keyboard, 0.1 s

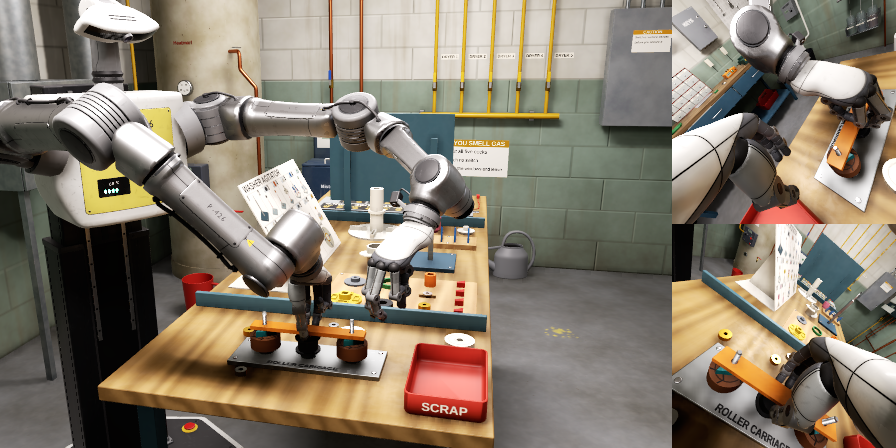R -59 473 1010, 0 100 0, 24 0 97, 32, tips 14 26 134, 25 73 135, 7 75 135, -11 43 72. L 88 404 942, 0 100 0, 69 0 72, 43, tips 14 -21 134, 25 -80 136, 7 -80 135, -11 -43 72. Base. Camera 1324, 0 26 96, 100 1 0

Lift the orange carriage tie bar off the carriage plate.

R> x22 thumb 0 3 0 index 0 3 0
